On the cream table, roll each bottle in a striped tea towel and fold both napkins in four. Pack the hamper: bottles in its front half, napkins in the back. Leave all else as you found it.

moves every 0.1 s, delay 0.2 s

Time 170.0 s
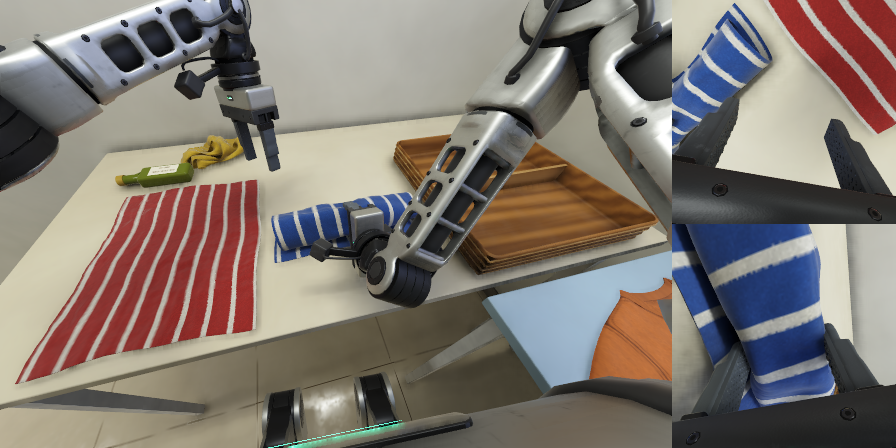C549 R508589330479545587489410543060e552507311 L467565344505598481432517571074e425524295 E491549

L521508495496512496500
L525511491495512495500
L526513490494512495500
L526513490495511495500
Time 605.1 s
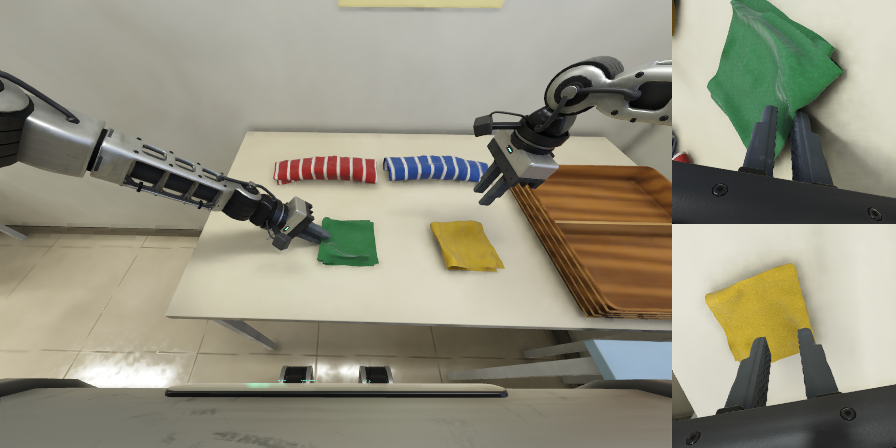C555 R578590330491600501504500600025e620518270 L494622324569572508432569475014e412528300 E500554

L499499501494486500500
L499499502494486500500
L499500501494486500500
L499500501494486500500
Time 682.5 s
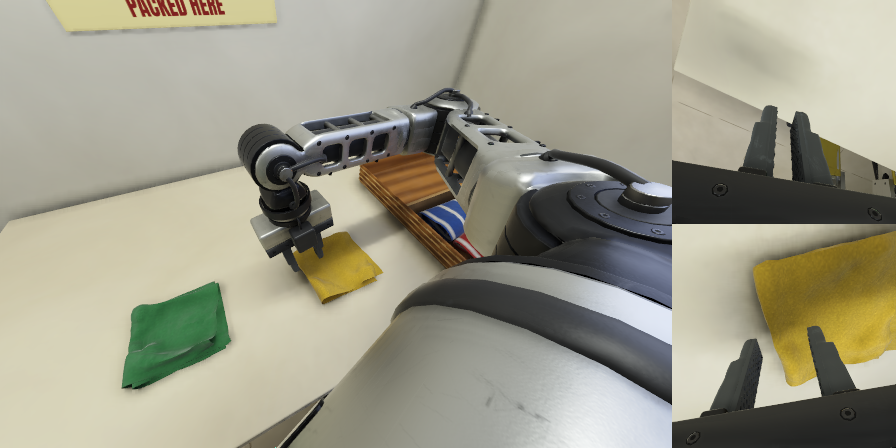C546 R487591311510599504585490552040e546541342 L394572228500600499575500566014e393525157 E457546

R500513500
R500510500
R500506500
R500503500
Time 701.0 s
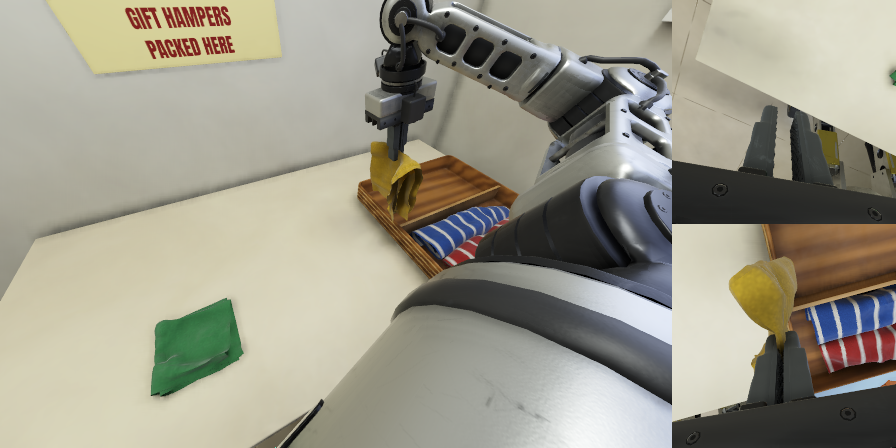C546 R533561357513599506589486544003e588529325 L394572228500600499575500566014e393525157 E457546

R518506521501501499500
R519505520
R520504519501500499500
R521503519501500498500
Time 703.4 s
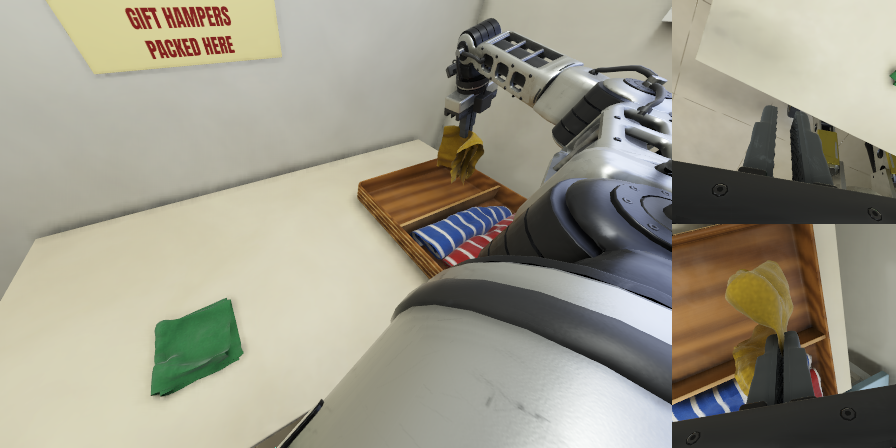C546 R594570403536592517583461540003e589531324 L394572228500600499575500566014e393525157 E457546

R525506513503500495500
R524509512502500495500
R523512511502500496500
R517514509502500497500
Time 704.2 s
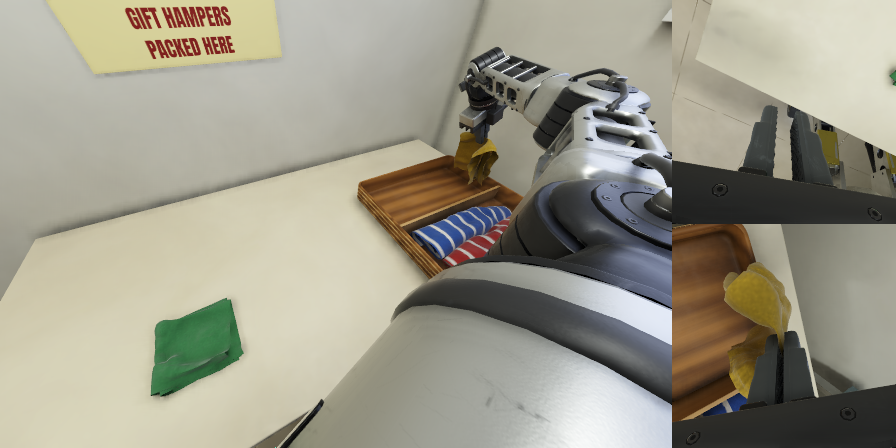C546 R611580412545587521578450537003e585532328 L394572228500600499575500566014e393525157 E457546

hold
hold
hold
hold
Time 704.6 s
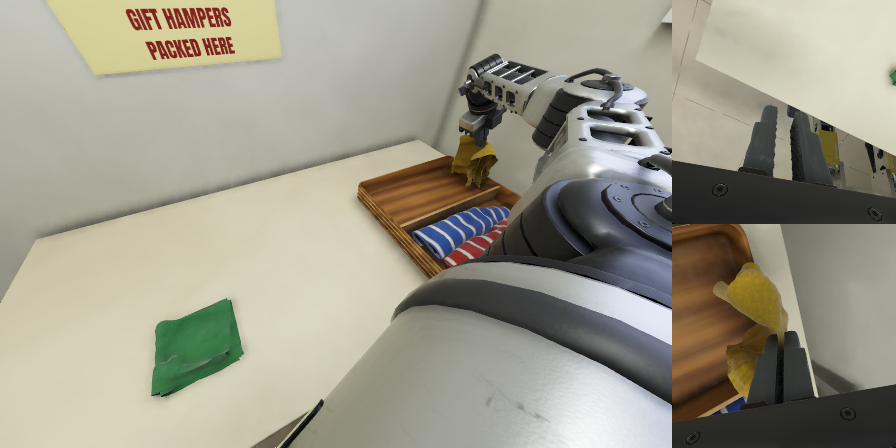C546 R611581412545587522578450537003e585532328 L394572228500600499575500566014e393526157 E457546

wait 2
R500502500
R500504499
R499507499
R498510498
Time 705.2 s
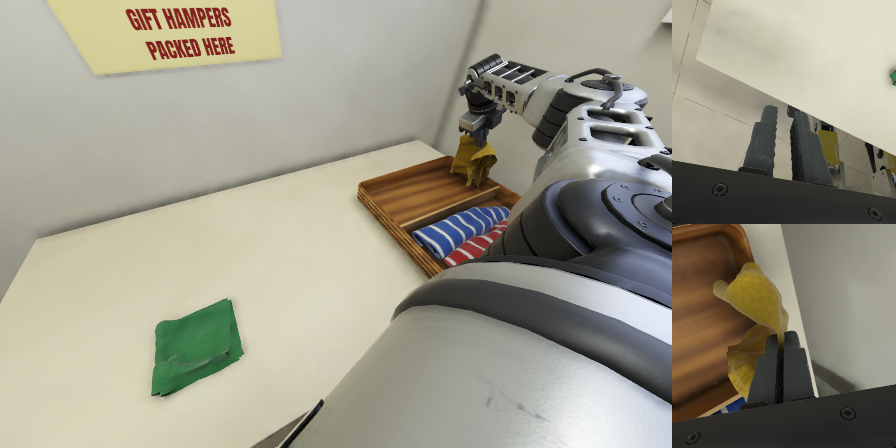C546 R611582412545587522578450537003e585532328 L394572228500600499575500566014e393526157 E457546

R495512497500500499500
R492511496
R490510495500500499500
R489509494501500498500
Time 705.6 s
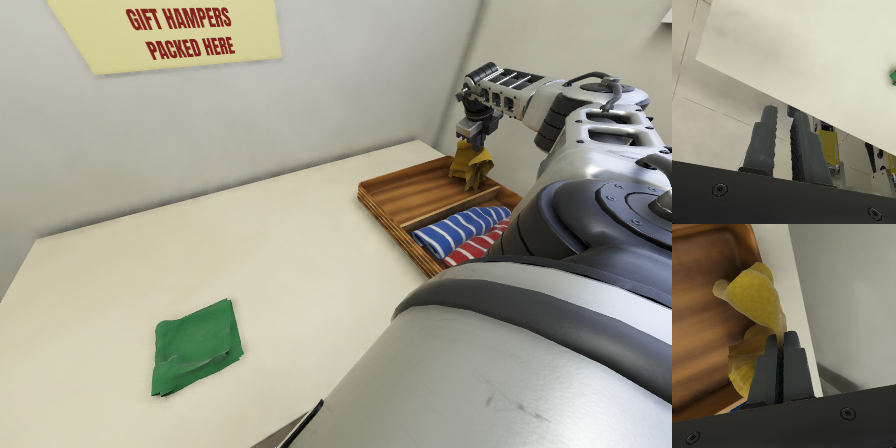C546 R610586411546586522578449537003e586533327 L394572228500600499575500566014e393526157 E457546

R488508494501500498500
R487507494501500498500
R488508494
R489509494501500498500
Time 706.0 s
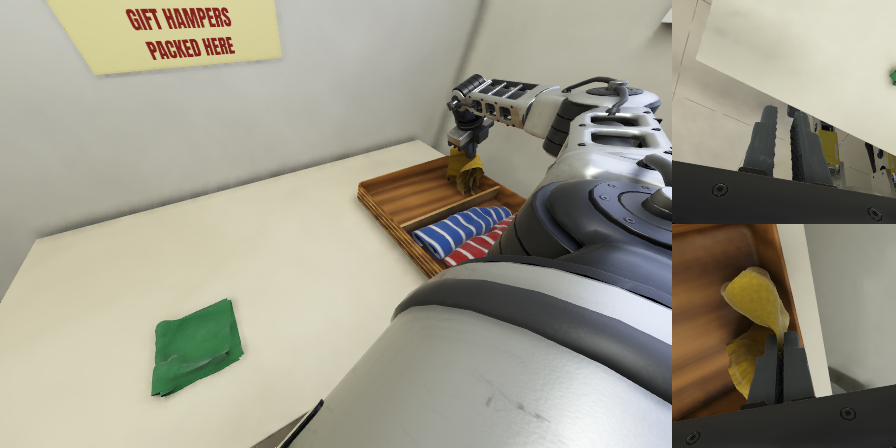C546 R604590408548585523576447537003e589533325 L394572228500600499575500566014e393526157 E457546

R489509495501500498500
R489509495501500498500
R489509495501500497500
R490510495501500497500
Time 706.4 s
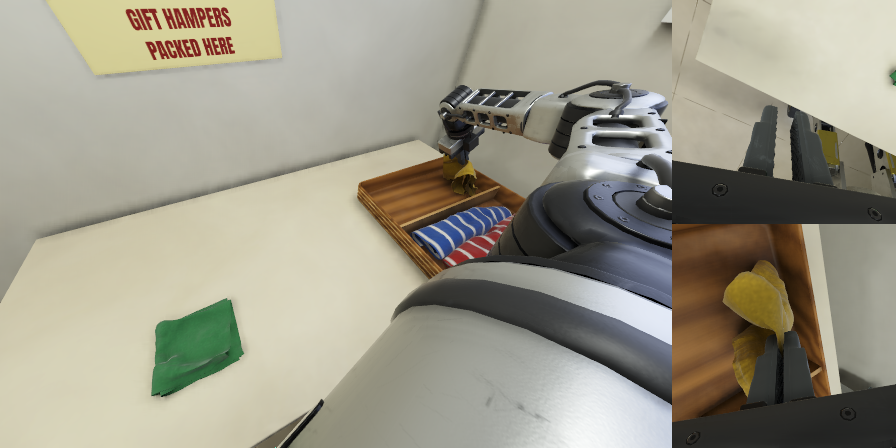C546 R599594406551583524575444536003e589533324 L394572228500600499575500566014e393526157 E457546

R489511495501500497500
R489510495501500497500
R490510495501500497500
R490510495502500498500
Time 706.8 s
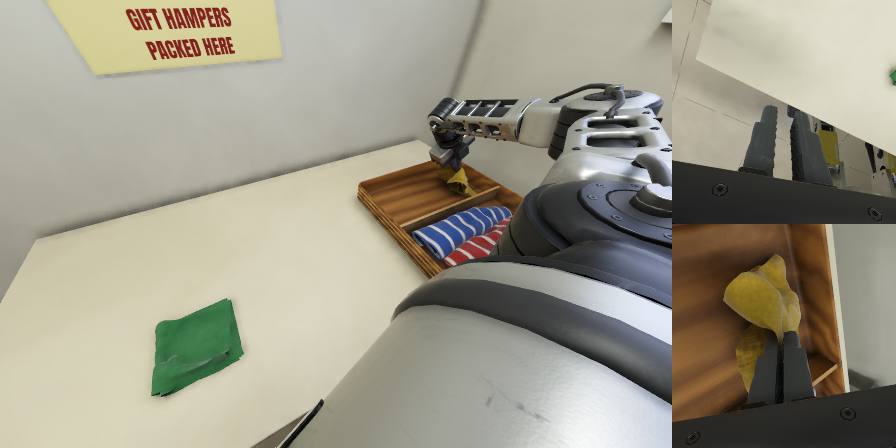C546 R595599404554580526572440535003e589534325 L394572228500600499575500566014e393526157 E457546

R490510495502500498500
R490510495501500497500
R490511495501500497500
R490511496501500497500
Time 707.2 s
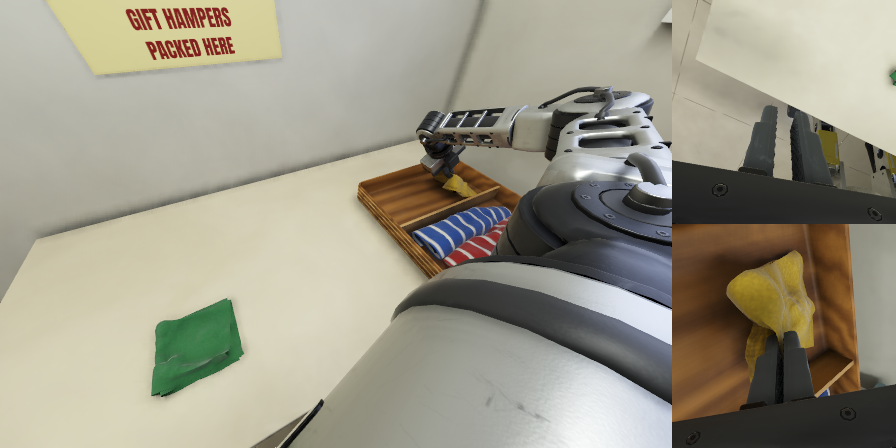C546 R590603401557577527570436533003e587535326 L394572228500600499575500566014e393526157 E457546

R491511495501500498500
R490510495501500498500
R490511495501500497500
R490511496501500497500
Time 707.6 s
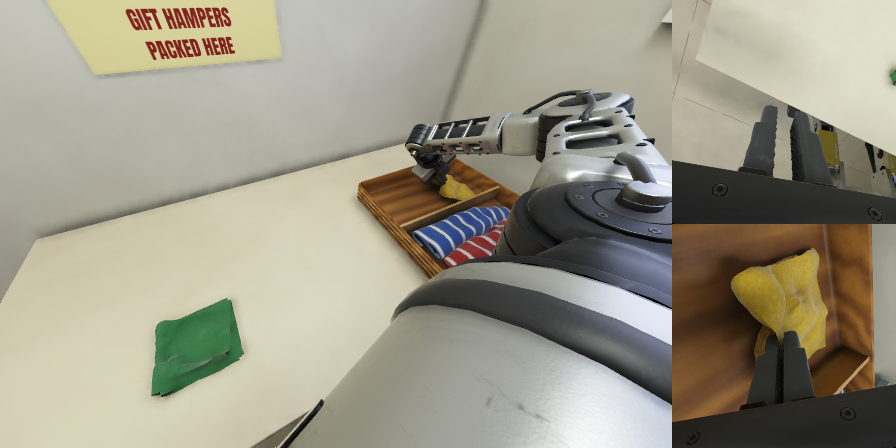C546 R586608399560574529567433532003e585536327 L394572228500600499575500566014e393526157 E457546

R492509496501500498500
R493508496501500498500
R495506497
R496504499e497497503
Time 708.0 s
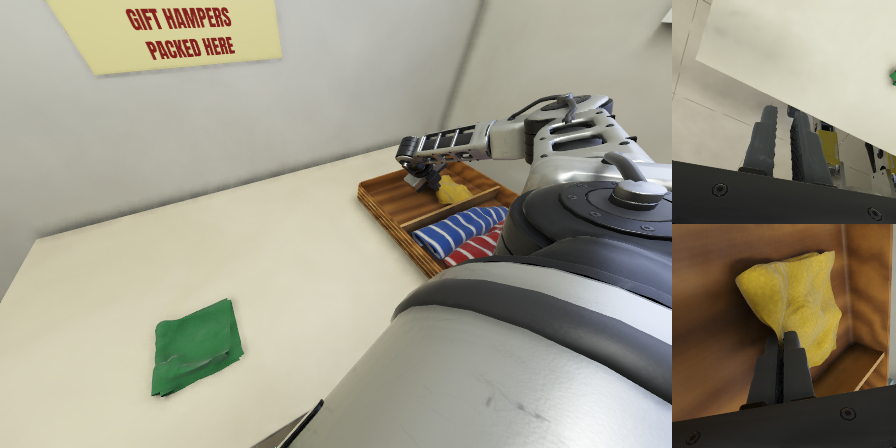C546 R582612397563571530564430531003e582537329 L394572228500600499575500566014e393526157 E457546

hold
R499499500501500500500
R501500499
hold
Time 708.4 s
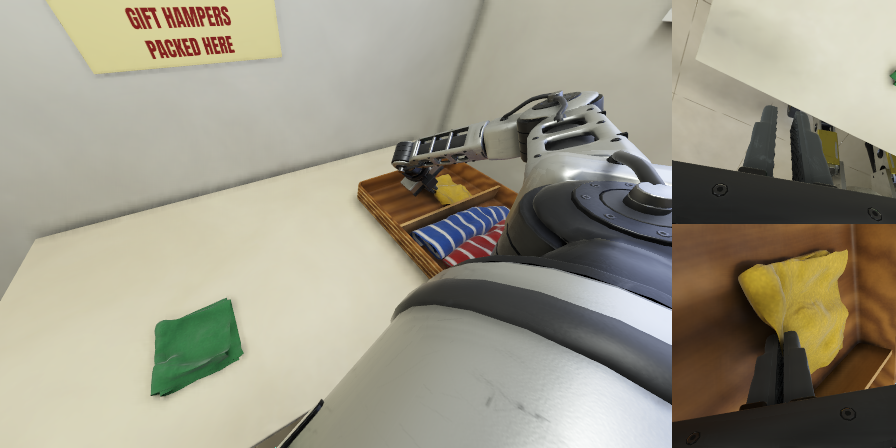C546 R580613397564571530564430531003e582536330 L394572228500600499575500566014e393525157 E457546

hold
hold
R500500500500500500512
hold
hold
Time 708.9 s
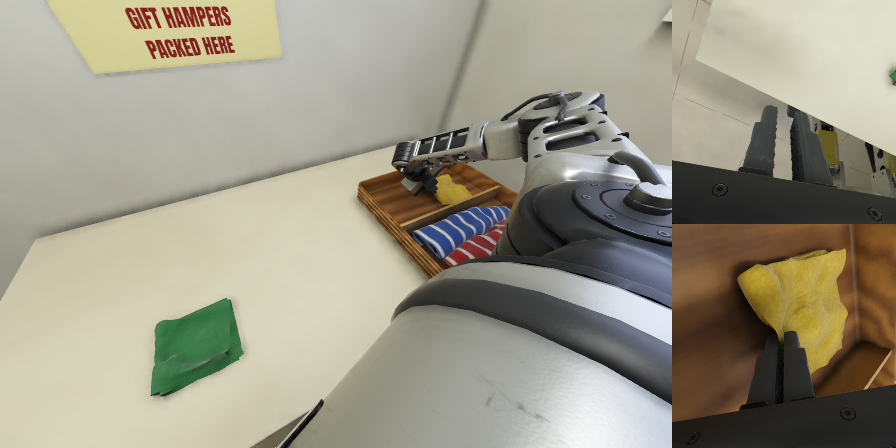C546 R581613397564571531564429530004e582536330 L394572228500600499575500566014e393525157 E457546

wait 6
R497499499
R494498497
R489497495
R486496493499500500500
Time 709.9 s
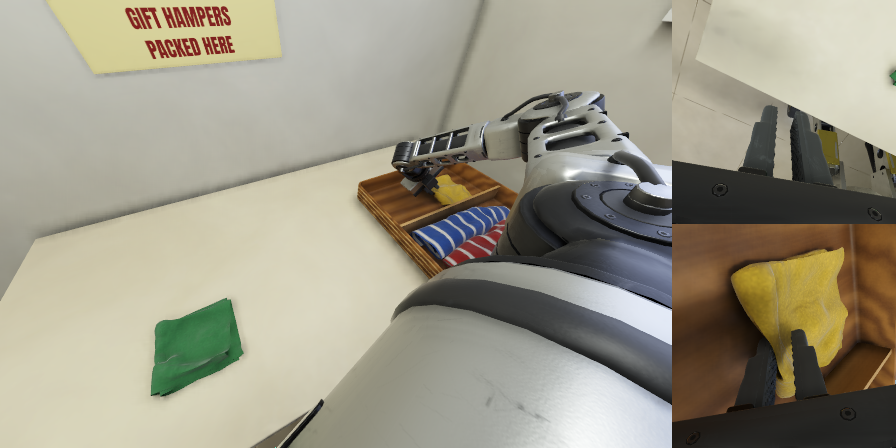C546 R580613396564571531564429530015e582536330 L394572228500600499575500566014e393525157 E457546

R484491492498500503500
R485485492497500506500
R487481493496500508500
R489480494496500509500
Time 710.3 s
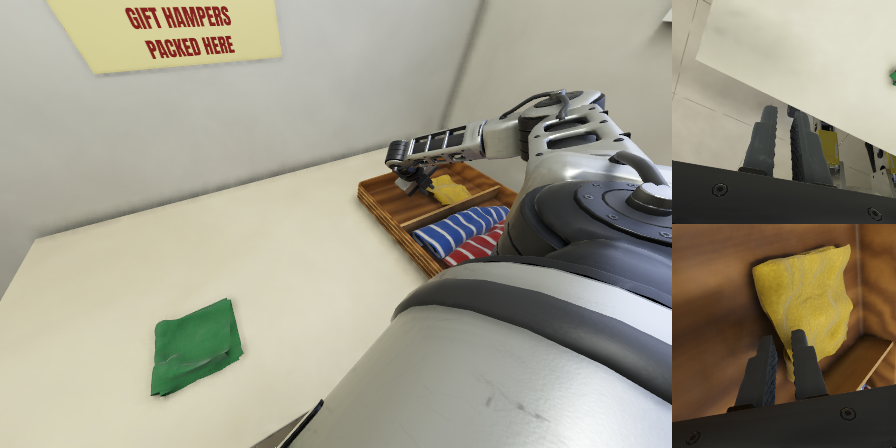C546 R574610393561573530566432532015e583535329 L394572228500600499575500566014e393525157 E457546

R489479495495500510500
R490478494495500510503
R490479494495500509500
R489479495495500509504
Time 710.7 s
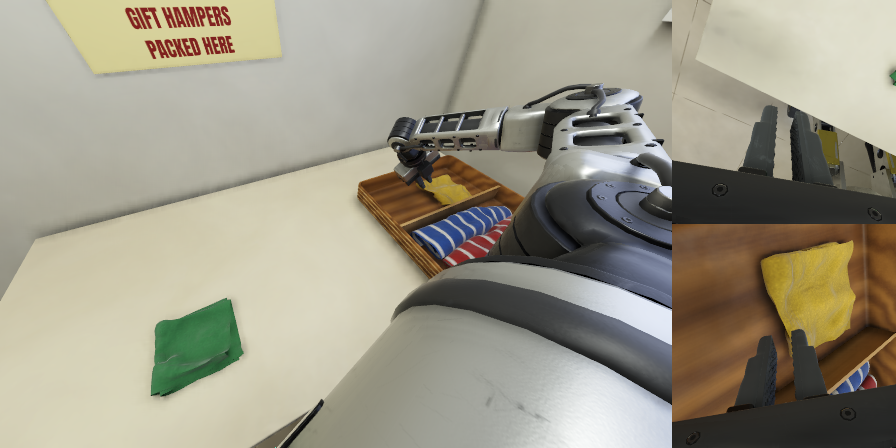C546 R568600391550583524575444536015e588533326 L394572228500600499575500566014e393525157 E457546

R489478495496500509500
R489478494496500508503
R489479494496501508500
R489479495496501508500
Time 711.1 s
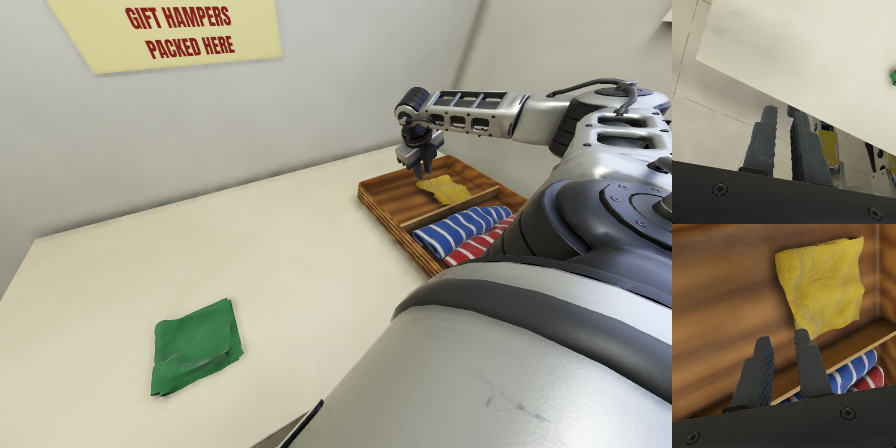C546 R564591388538591519581458540023e590533324 L394572228500600499575500566014e393525157 E457546

R490481496496500507500
R491484496497500506500
R494489497498500505500
R496493498498500503503
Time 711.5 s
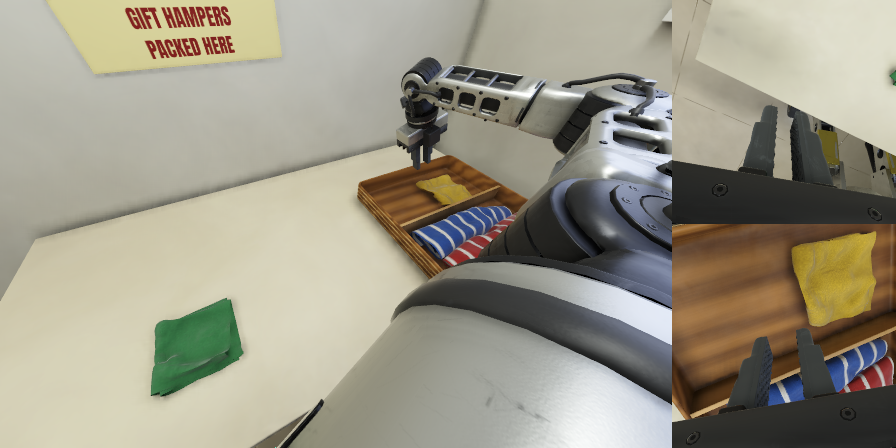C546 R559582386528595513586469541023e590532323 L394572228500600499575500566014e393525157 E457546

R498497499
R499499500
hold
hold
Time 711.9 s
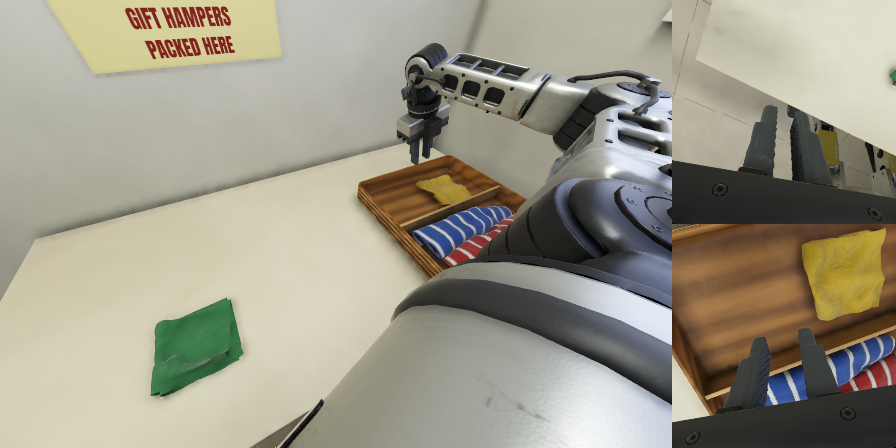C546 R558579385524596511587474542026e590532323 L394572228500600499575500566014e393525157 E457546

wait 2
R496500497500500501500
R490501493
R483501489499500501500
R477501485499500502503
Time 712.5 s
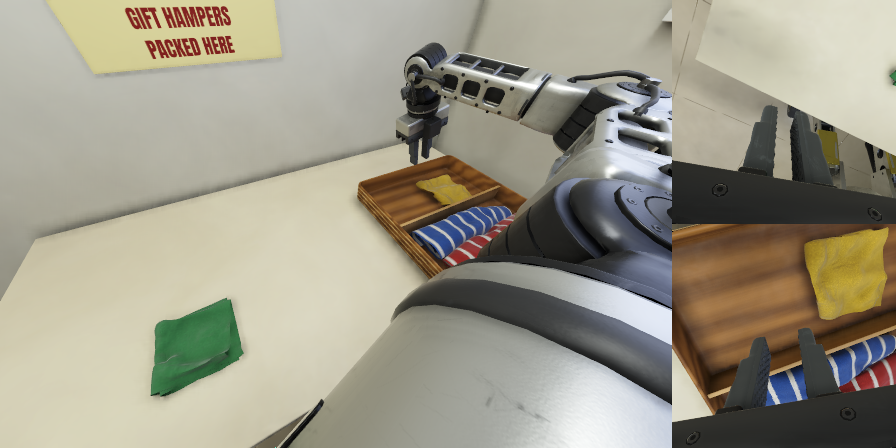C546 R556579384523597511587474542026e590532323 L394572228500600499575500566014e393525157 E457546

R472501480499500502500
R468501476499500502500
R466501476499500502500
R465502476498500503504
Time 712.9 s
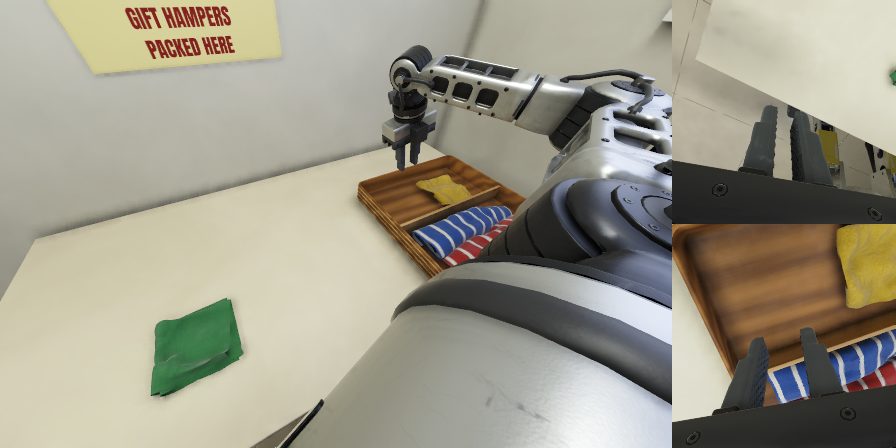C546 R544580375521597510588477542029e588531325 L394572228500600499575500566014e393525157 E457546

R466502476498500503500
R466501476499500503500
R465501476499500502500e486494510 Le500501500
R465502476498500502503
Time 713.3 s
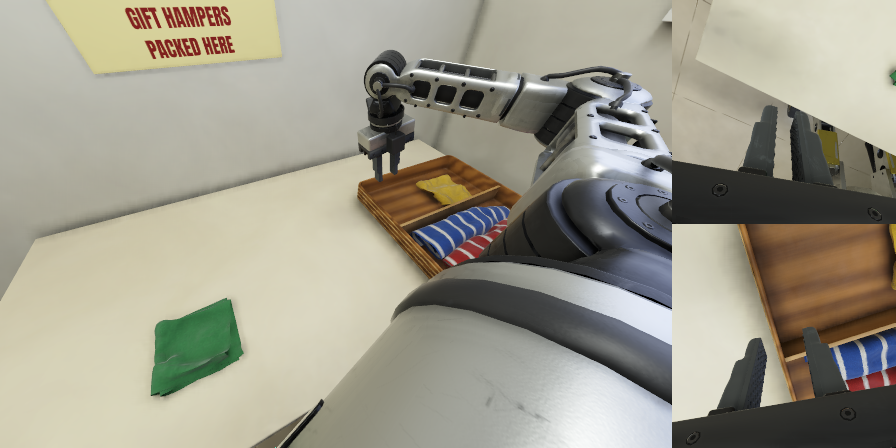C546 R528580365517598508588481543033e584531329 L394572228500600499575500566014e393525157 E457546

R465502476498500503500
R466502475498500503500
R466501476499500503500
R466501476499500503503
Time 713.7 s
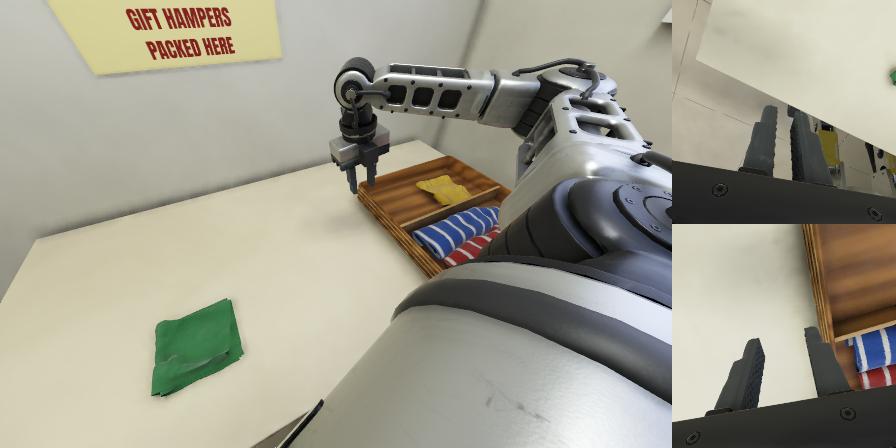C546 R513582354513599506589486543036e576529334 L394572228500600499575500566014e393526157 E457546

R466502476499500502500e474494511
R466503475499500502500
R467502475499500502500
R468503474
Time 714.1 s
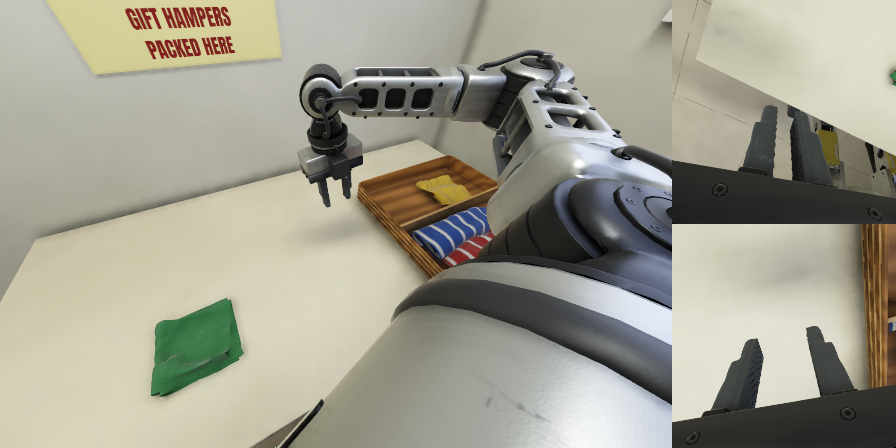C546 R498582343510599505589489543039e564527339 L394572228500600499575500566014e393526157 E457546

R468504474499500501500
R468505474
R468506474500499501500
R469506473e462496502
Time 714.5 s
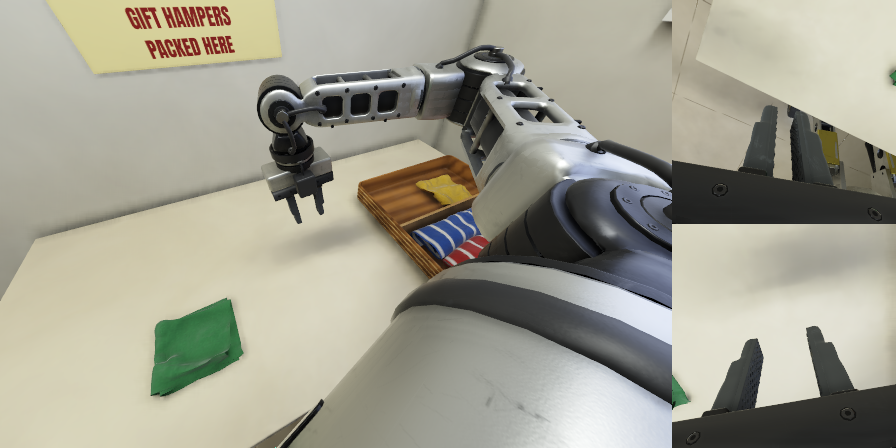C546 R483584332509600504590491543039e550527342 L394572228500600499575500566014e393526157 E457546

R469505473 Le501496499
R469505473
R470506473499499500500
R470506473
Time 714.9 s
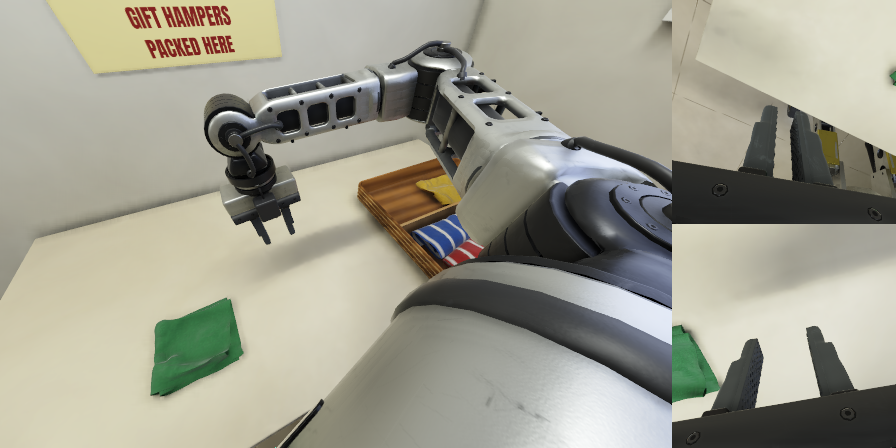C546 R470586320508600504589491544039e532526343 L394572228500600500575500566014e393525157 E457546

R469505473
R469505473
R469505473
R469506473500499500500
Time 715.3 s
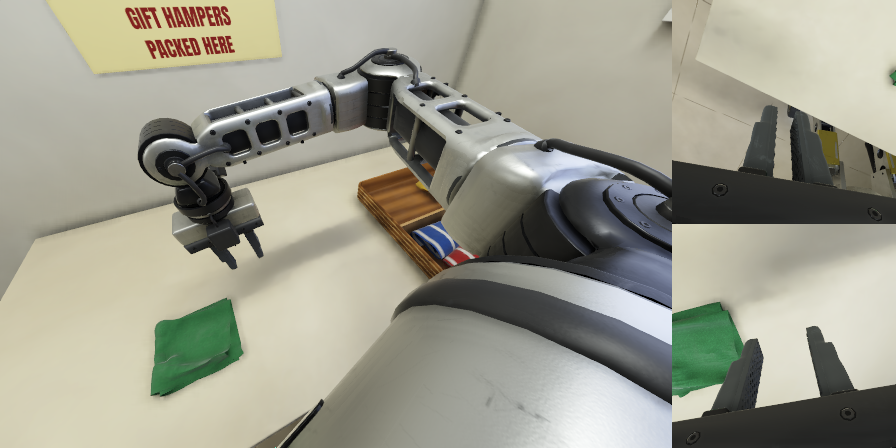C546 R456589308509600504589491545039e515527339 L394572228500600499575500566014e393525157 E457546

R469506473
R470507474
R470508474
R469510475
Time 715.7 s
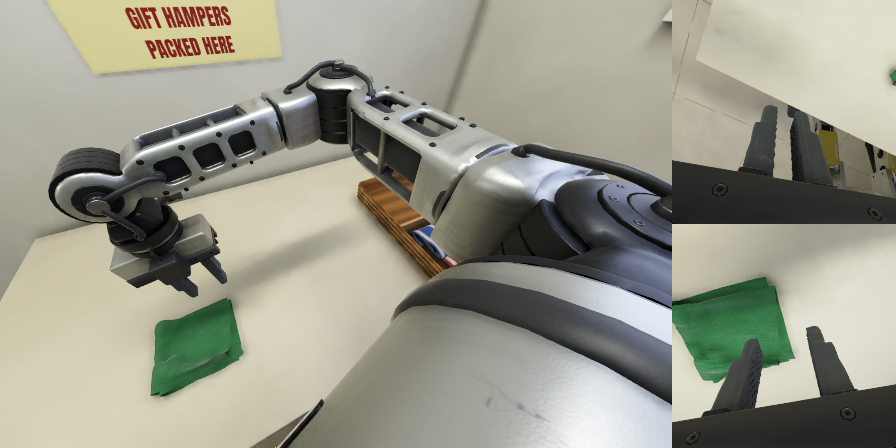C546 R442591296509600504588490546039e499530331 L394572228500600499575500566014e393525157 E457546

R469512475500499500500
R470514477
R474514480501500500500
R478512484
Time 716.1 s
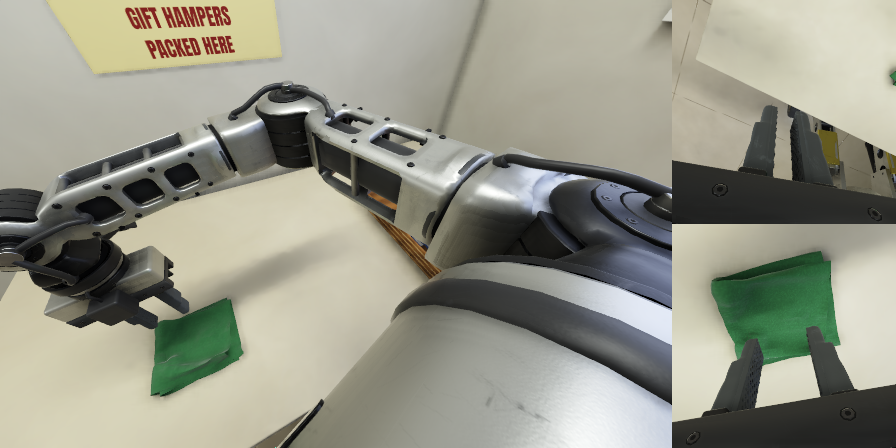C546 R429597285510599504588490546039e485533319 L394572228500600499575500566014e393525157 E457546

R484508488
R490506492
R495503496
hold
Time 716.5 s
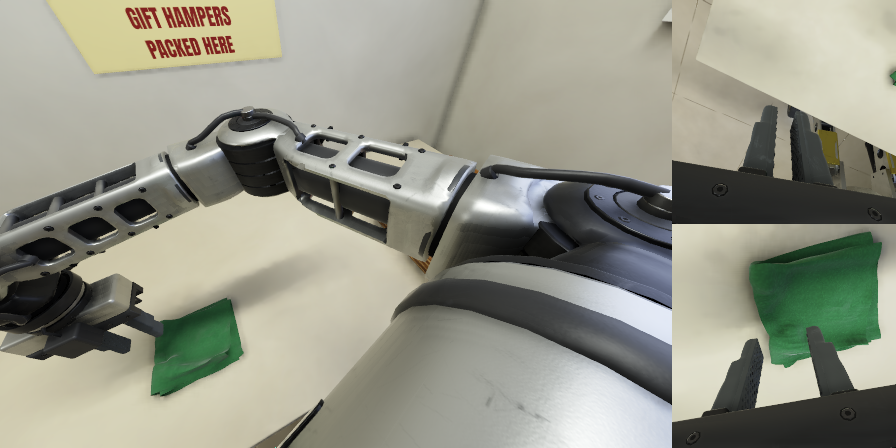C546 R421601279510599504588489546039e478536311 L394572228500600499575500566014e393525157 E457546

hold
hold
R500502501500500500503
R500505501500500500504
R501509501
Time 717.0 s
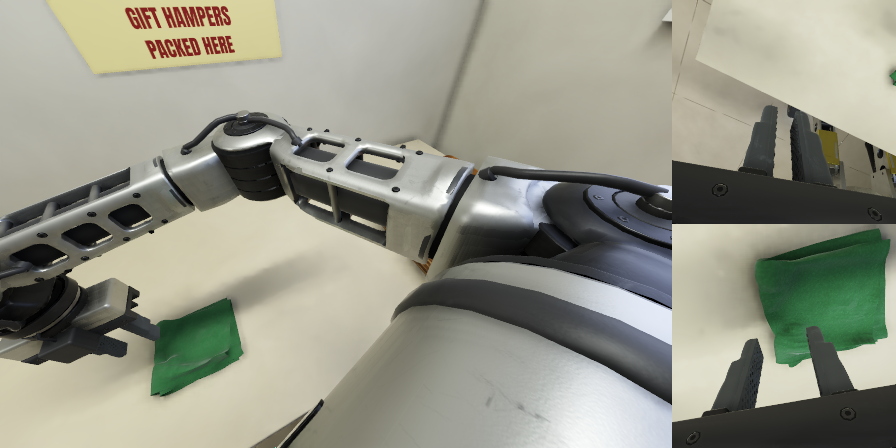C546 R421601279510599505588489546042e478536311 L394572228500600499575500566014e393525157 E457546

R501512501
R502516501
R502518501
R501518501500500500503
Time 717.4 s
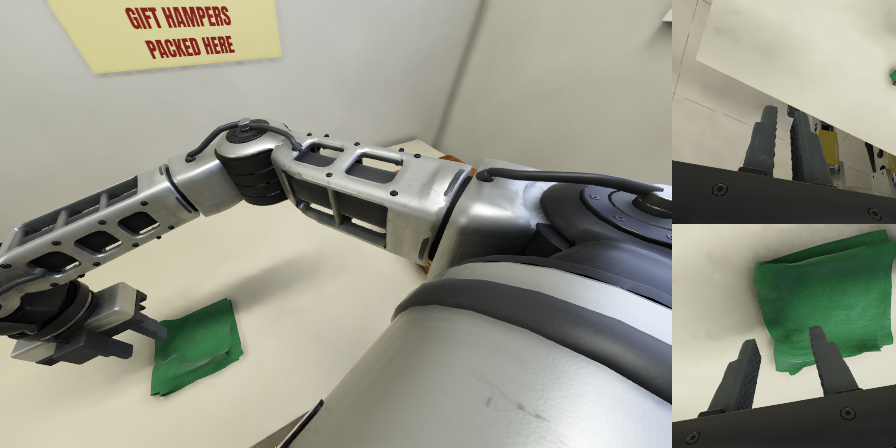C546 R421606279510599504588489546043e478539311 L394572228500600499575500566014e393525157 E457546

R500518500
R501516500
R501514500
R500510500
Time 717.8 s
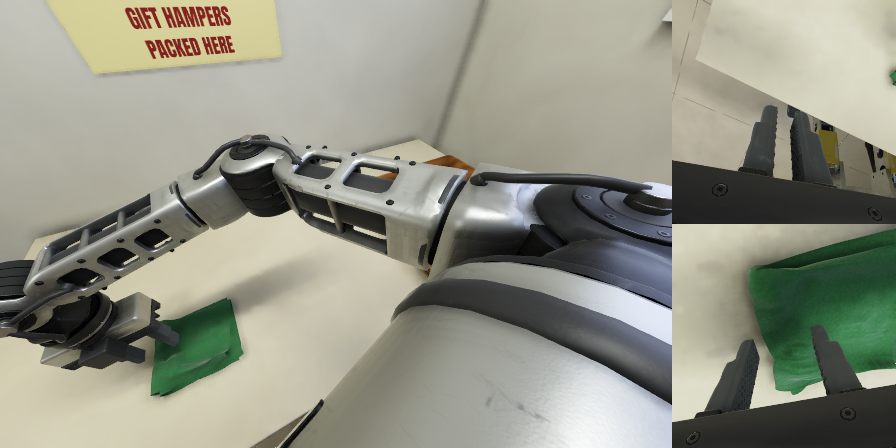C546 R422614280510599504588489546046e479543310 L394572228500600499575500566014e393525157 E457546

R500506500
R500503500
hold
hold
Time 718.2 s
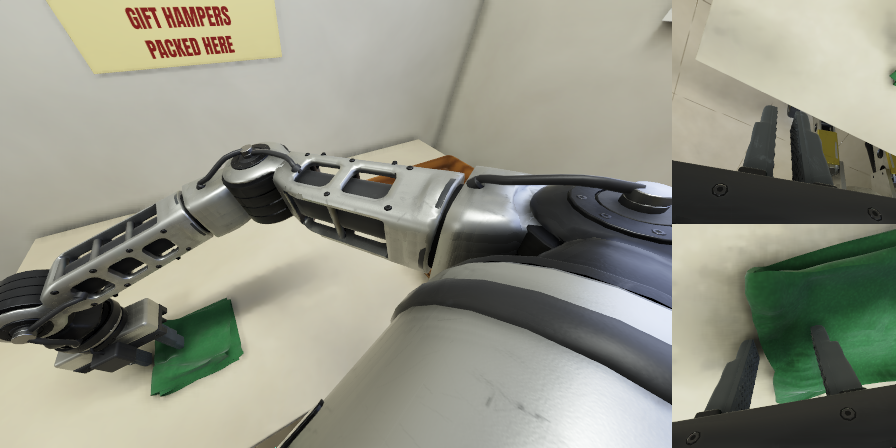C546 R422617280510599505588489546046e479545309 L394572228500600499575500566014e393525157 E457546

hold
R500501500
R500502500
R500503500
R500503500
R500504500
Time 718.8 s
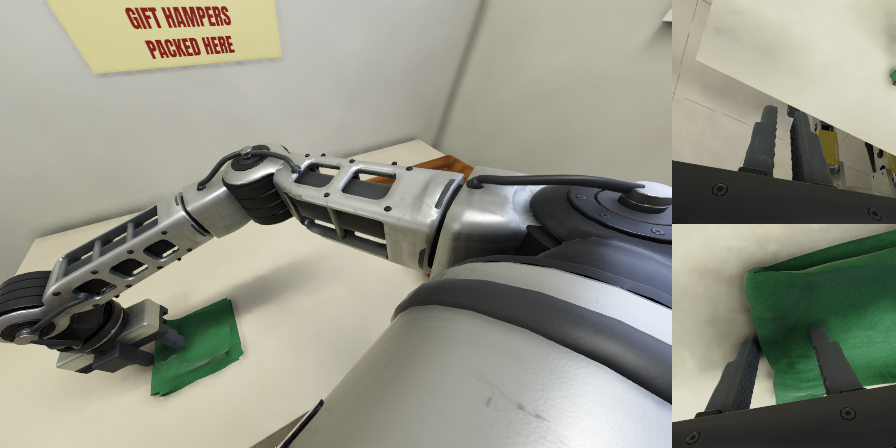C546 R422618280510599504588489546046e478545309 L394572228500600499575500566014e393525157 E457546

R501504501
R501505501
hold
R501504501500500499495
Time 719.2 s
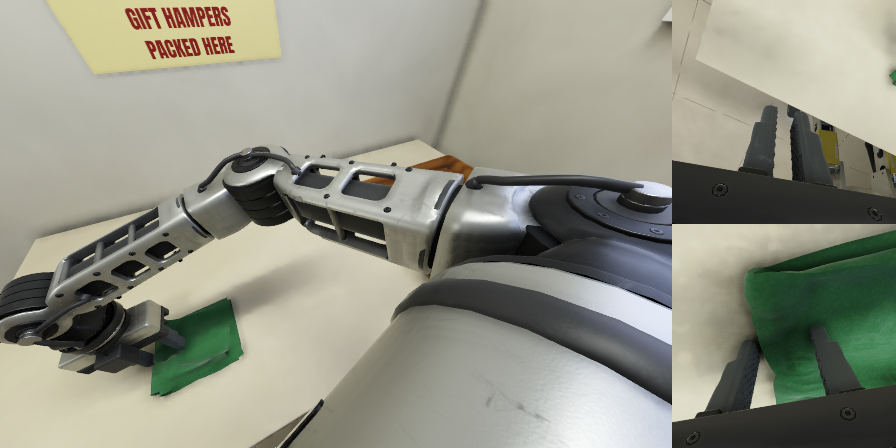C546 R422619280509600504588490546045e479546310 L394572228500600499575500566014e393525157 E457546

hold
R501503501
hold
R502503501501500498495
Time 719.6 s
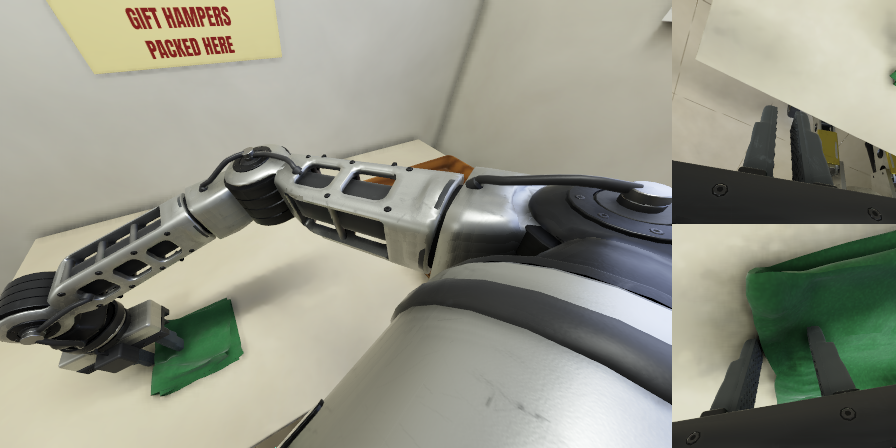C546 R421619280508600504588491546040e479546310 L394572228500600499575500566014e393525157 E457546

hold
R502504501
R502504501500500499500
R502504501500500499495
hold
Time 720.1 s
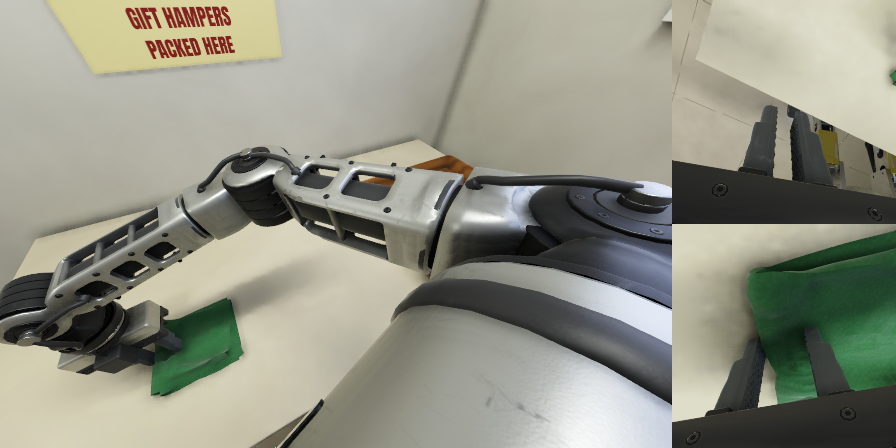C546 R421619280509600504588490546035e478546309 L394572228500600499575500566014e393525157 E457546

hold
hold
R503503501500500498494
hold
R503504502
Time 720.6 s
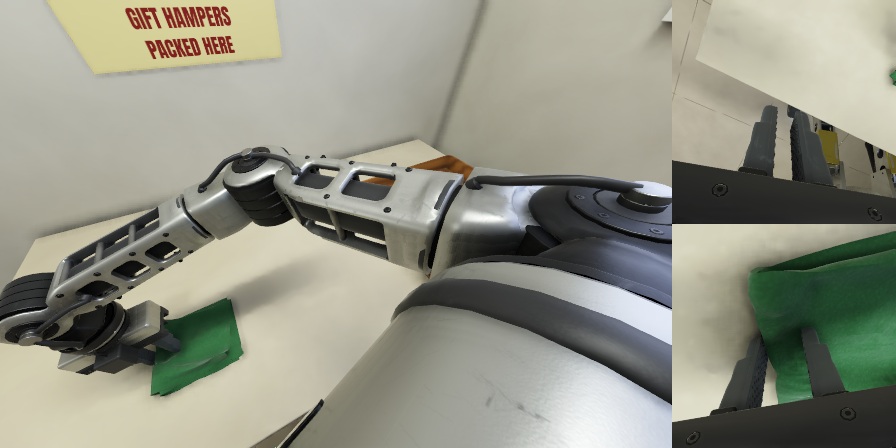C546 R421619279508600504588491547026e478546309 L394572228500600499575500566014e393525157 E457546

hold
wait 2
R503504502501500499494
hold
R503504502
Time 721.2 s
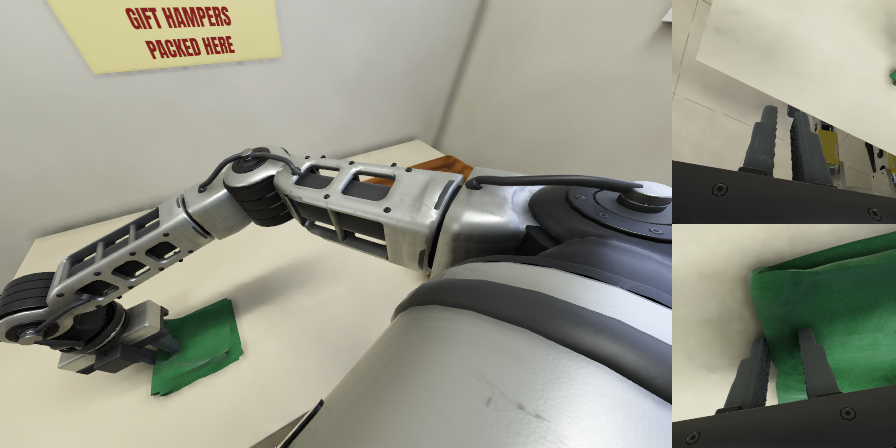C546 R421619279508600504588491547021e479546309 L394572228500600499575500566014e393525157 E457546

hold
R503504502501501498494
hold
hold
R503504502500500498500
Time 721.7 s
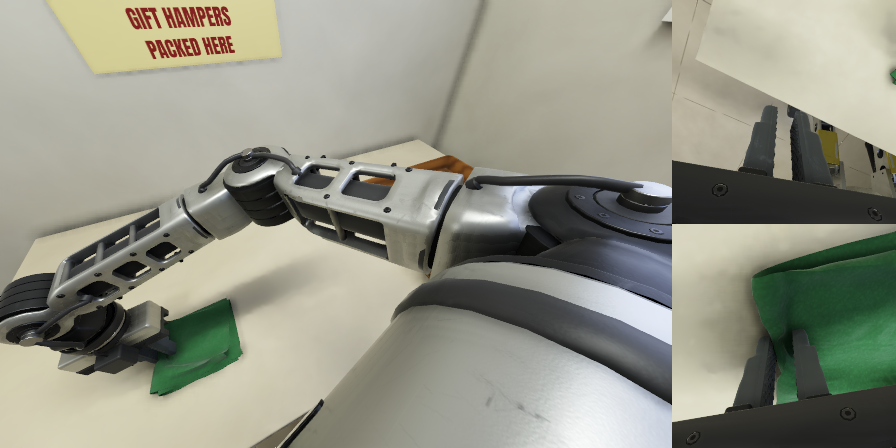C546 R421619279508600504588491546016e478546309 L394572228500600499575500566014e393525157 E457546

R503504502500500498494
hold
hold
hold
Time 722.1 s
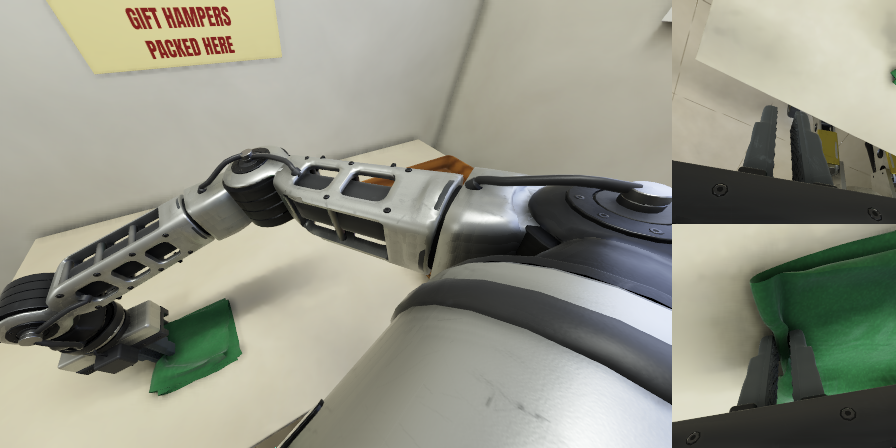C546 R421619279509600504588490547012e478546309 L394572228500600499575500566014e393525157 E457546

R503504502501500499495
hold
hold
hold
hold
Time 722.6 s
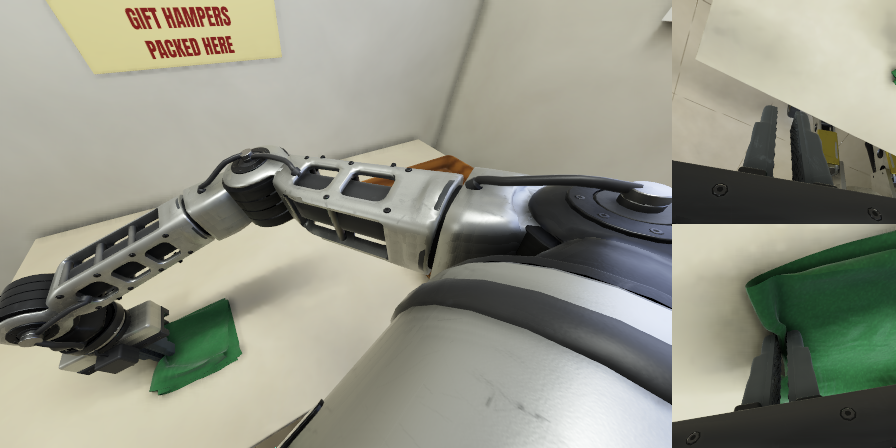C546 R422619280509599505588490547008e478546309 L394572228500600499575500566014e393525157 E457546

hold
R501503501
hold
hold
R501504500
hold
hold
hold
hold
hold
R501503501
hold
hold
R501504500
hold
hold
hold
hold
hold
R501503501
hold
hold
R501504500
hold
hold
hold
hold
hold
hold
hold
R501503500
hold
R501504501
hold
hold
hold
hold
hold
R501503500
hold
R501504501
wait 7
R501503500
hold
R501504501
hold
hold
hold
hold
